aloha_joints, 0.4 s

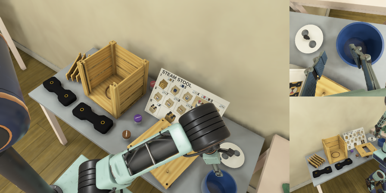R joints 47 43 23 118 -101 31 -55, 464 -321 157, 21 -45 -87, -90 -44 1, 66. Torso joints 406. Base. Camera -75 -198 1116, 55 32 -78, 56 -82 6
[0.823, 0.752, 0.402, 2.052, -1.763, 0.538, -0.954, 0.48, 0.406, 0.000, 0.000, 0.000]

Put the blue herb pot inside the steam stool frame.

[0.814, 0.798, 0.389, 2.020, -1.792, 0.544, -0.923, 0.30, 0.406, 0.000, 0.000, 0.000]
